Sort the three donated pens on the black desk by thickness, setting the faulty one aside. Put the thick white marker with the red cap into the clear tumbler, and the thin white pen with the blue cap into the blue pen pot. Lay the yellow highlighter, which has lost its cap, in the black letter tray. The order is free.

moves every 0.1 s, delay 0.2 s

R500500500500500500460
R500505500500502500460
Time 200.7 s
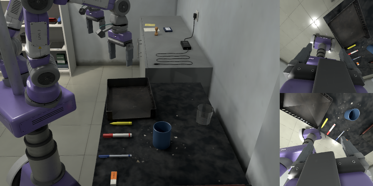C532 R480612500500600500572500431094e418537462 L442611583500600500573500431094e369543570

R500513501500504500460
R500527501500508500500
R500541502500513500460
R499549502500516500460
R499552502500517500472
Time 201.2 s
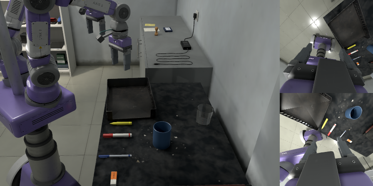C532 R480621501500600500566500425063e419537463 L442611583500600500573500431094e369543570

R499552502500517500500
R499552502500517500500
R499552502500517499500
R499552502500517499500
R499551502500517500500
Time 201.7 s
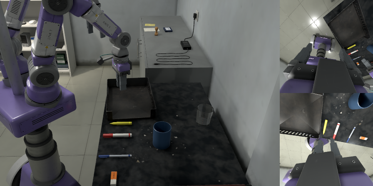C532 R479648502499600500540500408027e432540469 L442611583500600500573500431094e369543570

R499551502501516500500
R499551502501515499500
R499551502500513499500
R500542501500510500500
R501529501500507500500
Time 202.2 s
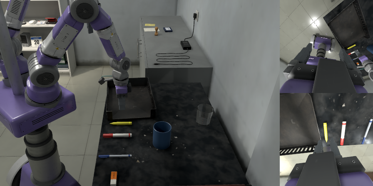C532 R478676503500600500511500401027e451549479 L442611583500600500573500431094e369543570

R500516500
R500506500500501499500
R500501500
hold
hold
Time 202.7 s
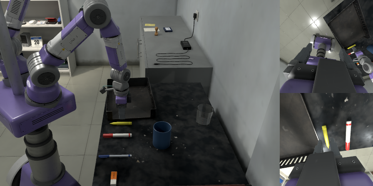C532 R479688503500600500503500400027e460558489 L442611583500600500573500431094e369543570

R500503500
R500509500
R500518501
R499526501
R499526501
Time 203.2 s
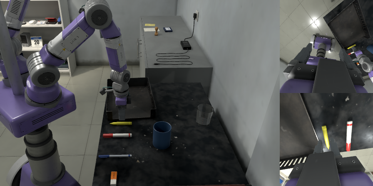C532 R478689503500600500503500400027e461559490 L442611583500600500573500431094e369543570

R500520500
R500511500
hold
R500500500
hold
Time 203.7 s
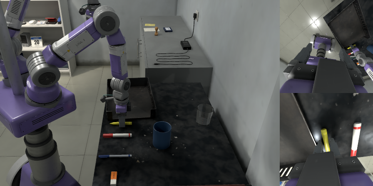C532 R478700503500600500503500400027e467568498 L442611583500600500573500431094e369543570

R500500499500500500472
hold
R500500500
hold
hold
hold
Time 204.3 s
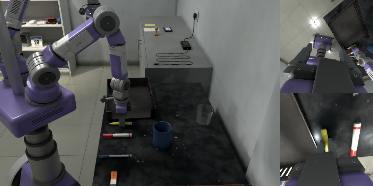C532 R478700503500600500503500400015e467568498 L442611583500600500573500431094e369543570

hold
R500495500
R500486500
R500472501
R500458503
R501453511
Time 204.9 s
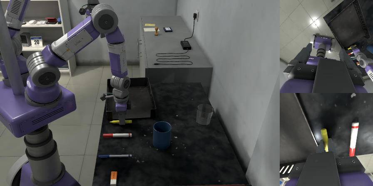C532 R478698503501600500503500400015e466565497 L442611583500600500573500431094e369543570

R503457524
R505471538e489490499
R507487548e501502515
R507507547500500501500
R506525540
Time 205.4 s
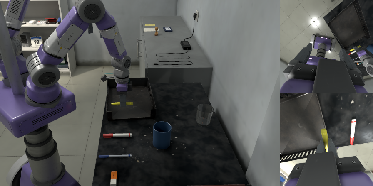C532 R480676515501600500503500400015e455552488 L442611583500600500573500431094e369543570

R504540526
R503547512
R501541503
R500529500
R500515500
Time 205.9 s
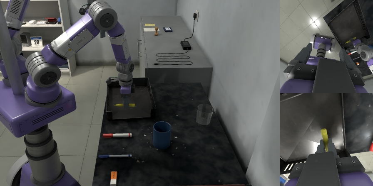C532 R482691530499600500503500400015e463565504 L442611583500600500573500431094e369543570

R500506499
hold
R500500500
R500500501500500500525
hold
hold
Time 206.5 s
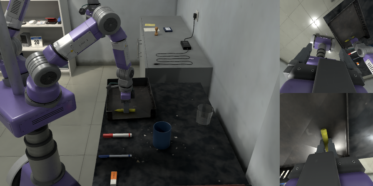C532 R482699530500600500503500400015e466570509 L442611583500600500573500431094e369543570

hold
hold
hold
hold
hold
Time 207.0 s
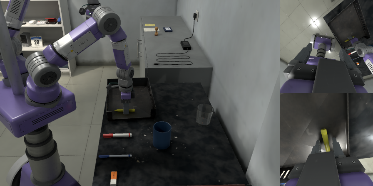C532 R482699530500600500503500400040e466570509 L442611583500600500573500431094e369543570

R500491500
R500480500
R500465500
R500454498
R501451490
R501457478
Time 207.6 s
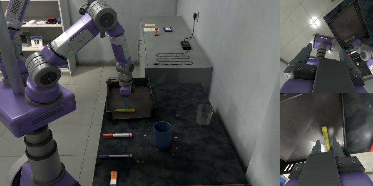C532 R482688530500600500503500400040e463564505 L442611583500600500573500431094e369543570

R503475463
R505492451
R506501446
R505503445
R505506446
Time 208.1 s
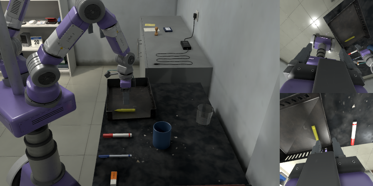C532 R483674516500600500503500400040e455552487 L442611583500600500573500431094e369543570

R505510448
R505519453
R504528460
R502528473
R501521486
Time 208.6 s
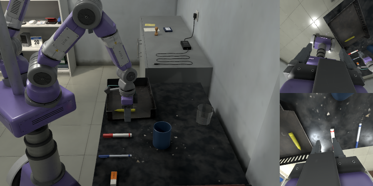C532 R486680486500600500503500400040e455553474 L442611583500600500573500431094e369543570

R500511495
R500504498
hold
R500500500500501500500
hold
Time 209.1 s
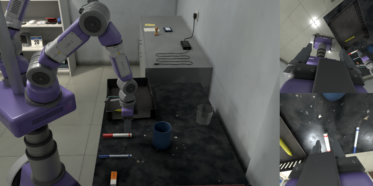C532 R487688480500600500503500400040e461559472 L442611583500600500573500431094e369543570

R500500501
R500505501
R500512500
R500521500
R500527501
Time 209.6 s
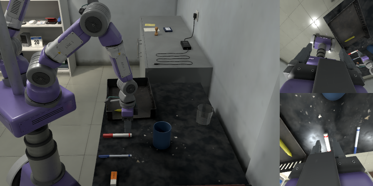C532 R487689480500600500502500400040e462560472 L442611583500600500573500431094e369543570

R499524501
R499516500
R500507500
hold
R500500500
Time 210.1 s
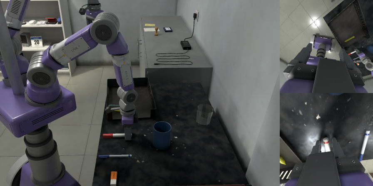C532 R486700481500600500502500400040e469568476 L442611583500600500573500431094e369543570

hold
R500500500500499500460
hold
hold
hold
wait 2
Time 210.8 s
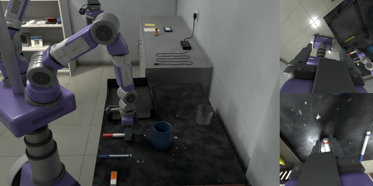C532 R486700481500600500503500400040e469569476 L442611583500600500573500431094e369543570

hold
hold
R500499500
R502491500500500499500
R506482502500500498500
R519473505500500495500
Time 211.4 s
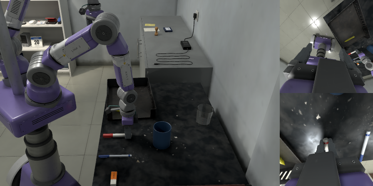C532 R486700481500600500503500400016e469569476 L442611583500600500573500431094e369543570

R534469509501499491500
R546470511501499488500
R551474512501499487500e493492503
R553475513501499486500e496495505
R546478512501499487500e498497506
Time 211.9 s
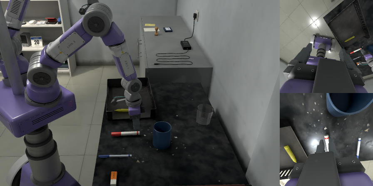C532 R499687484512599501504501400013e463560476 L442611583500600500573500431094e369543570

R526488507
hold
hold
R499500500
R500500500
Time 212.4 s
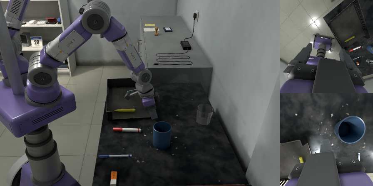C532 R517678488528596502505501400000e462559477 L442611583500600500573500431094e369543570

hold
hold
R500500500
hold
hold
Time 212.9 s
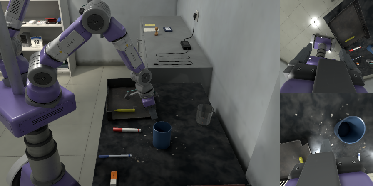C532 R517678488528596503505501400000e462559477 L442611583500600500573500431094e369543570

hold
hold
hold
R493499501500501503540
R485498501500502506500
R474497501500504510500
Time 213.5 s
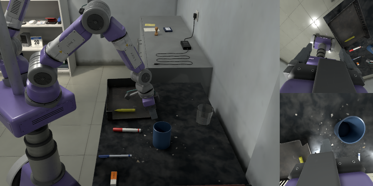C532 R517678488528596503505501400000e462559477 L442611583500600500573500431094e369543570

R466500501499505513500
R463511502499506515500
R467522503500505514500
R478525501500503510500
R489521500500502505500
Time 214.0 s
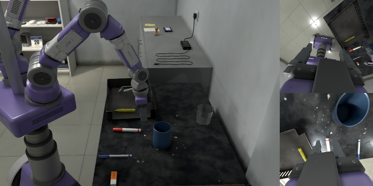C532 R503679489509600500497501400040e460558476 L442611583500600500573500431094e369543570

R496512501
hold
hold
hold
R501505499
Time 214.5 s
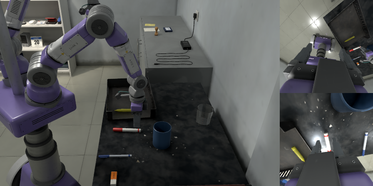C532 R497688490500600500494500400040e465563477 L442611583500600500573500431094e369543570

R501512500
R500521500
R500527500500499500500
R499524500
R500516500
R500508500
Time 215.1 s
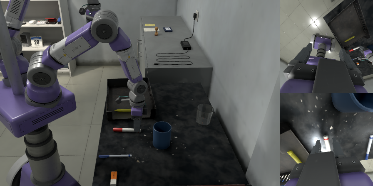C532 R497694489500600500494500400040e469569479 L442611583500600500573500431094e369543570

hold
hold
hold
R500500500500500500460
hold
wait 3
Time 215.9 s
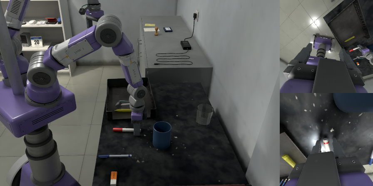C532 R497700489500600500495500400040e472572480 L442611583500600500573500431094e369543570

hold
hold
hold
R501495500
R502488501500500499500
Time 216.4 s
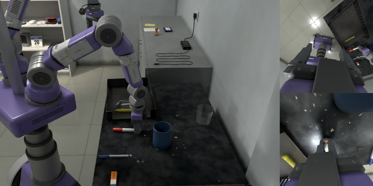C532 R497700489500600500495500400015e472572480 L442611583500600500573500431094e369543570

R510479502500500497500
R523470504500499493500
R535468507500498490500
R543471508500498487500
R547474509501498486500
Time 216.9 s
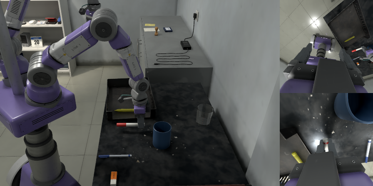C532 R504690491507600500496501400015e468566479 L442611583500600500573500431094e369543570

R549474509501498485500
R549474508500498485500
R548474509500498485500
R548475510501498485500
R548475509501498485500
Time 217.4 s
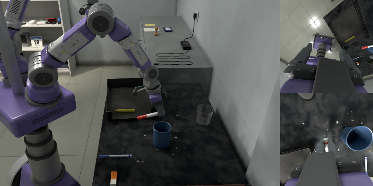C532 R529676495532595502500502400015e465562482 L442611583500600500573500431094e369543570

R549474509500498485500
R548473509500498485500
R547473509501498485500
R548472509501498485500
R548473509501498485500
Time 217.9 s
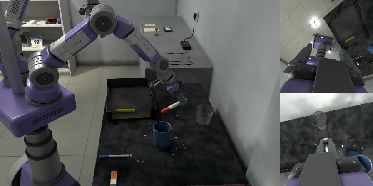C532 R555662500556582504504502400015e466564487 L442611583500600500573500431094e369543570

R548473510500498485500
R546476509500498484500
R543481509501498483500
R537488507501498482500
R531495507501498482500e508528532
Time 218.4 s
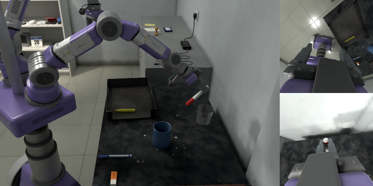C532 R580649505577564508509502400015e471571492 L442611583500600500573500431094e369543570

R523499507501498485500e506527530
R514501505500498489500
R507501502500499493500
hold
hold
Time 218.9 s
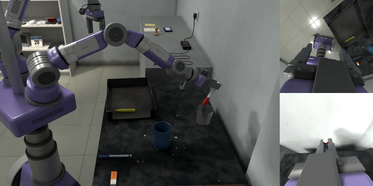C532 R592647508589543512513500401015e475584504 L442611583500600500573500431094e369543570

hold
R500500499
R500504499
R499512499
R497524500
R496534500
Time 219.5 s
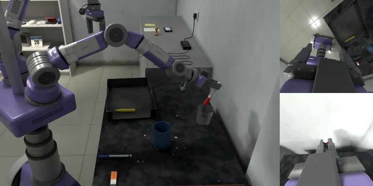C532 R593647508591541512513500401015e475585506 L442611583500600500573500431094e369543570

R496539499
R497538499
R498531499
R498522500
R499512500
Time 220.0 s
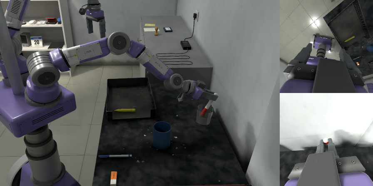C532 R591664508590541512513500401015e477597509 L442611583500600500573500431094e369543570

hold
R500501500
hold
hold
R500499500500500500524
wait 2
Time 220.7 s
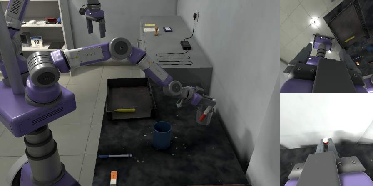C532 R591670508591541512513500401015e478602510 L442611583500600500573500431094e369543570

hold
hold
hold
hold
hold
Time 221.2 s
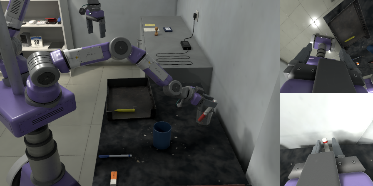C532 R591670508591541512513500401040e478601510 L442611583500600500573500431094e369543570

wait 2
R494494500500500500494
R486487498
R473480492500500503500
R462481484499500507500e485452500
R455489477499501512500
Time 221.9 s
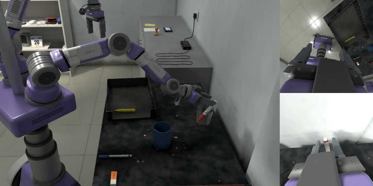C532 R586667507590541512513500401033e477597511 L442611583500600500573500431094e369543570

R452500472499501515500
R451505470499501517500
R451506469498501518500
R450505469498501518500
R450505468499502518500
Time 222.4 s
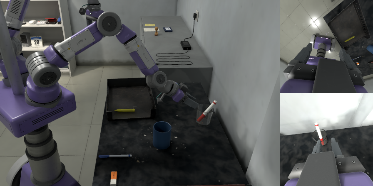C532 R565663496580559510511501401033e469573504 L442611583500600500573500431094e369543570

R450505468499502518500
R452505469499501517500
R464503477499501513500e485485460
R476502484499501509500
R482502489499500507500
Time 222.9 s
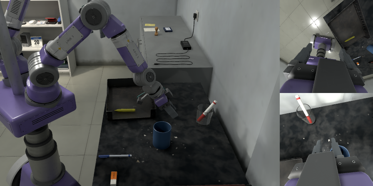C532 R539666480558581507508502400033e461558482 L442611583500600500573500431094e369543570

R483502488499501506500
R483501488499501505500
R480501488499500507500
R470501482499501510500
R459502475499501514500
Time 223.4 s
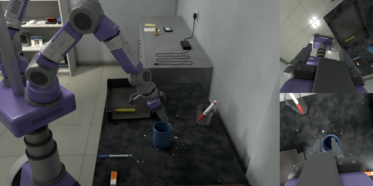C532 R528667472548588504506501400033e455555466 L442611583500600500573500431094e369543570

R453504473500501516500
R451506472500501517500
R452514472499501517500
R455523473499501516500
R463534477499501514500
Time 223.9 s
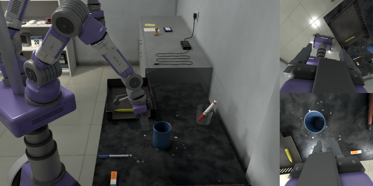C532 R504669458522598502504501400033e446553452 L442611583500600500573500431094e369543570

R471541482499501511500
R481536489499501508500
R489525493499501505500
R495513497
R498504499500500501500
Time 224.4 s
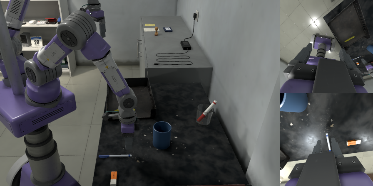C532 R489685449502600500503500400033e451561446 L442611583500600500573500431094e369543570

R500500500
hold
R500501500
R500505500
R500511500
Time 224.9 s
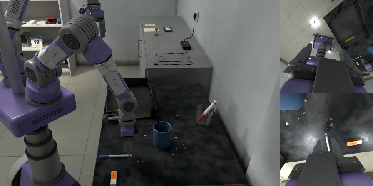C532 R488688448500600500502500400033e453563445 L442611583500600500573500431094e369543570

R500520500
R500527500
R500525501
R500517500
R499508500
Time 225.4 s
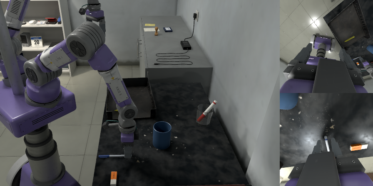C532 R487698448500600500502500400033e457569444 L442611583500600500573500431094e369543570

hold
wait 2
R500500500500499500466
hold
R500500500500500500500
hold
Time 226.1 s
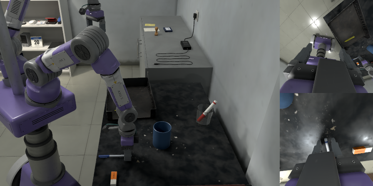C532 R487701449500600500503500400033e460572445 L442611583500600500573500431094e369543570

hold
hold
hold
hold
R501496500
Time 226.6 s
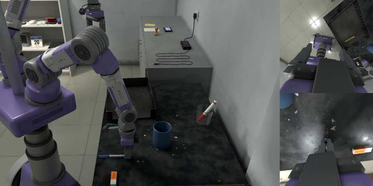C532 R487701449500600500503500400008e460572445 L442611583500600500573500431094e369543570

R502488500500500499500
R506476502500500496500
R514465505500501491500
R523460508499502486500
R528461510499502483500
R527467510500502483500
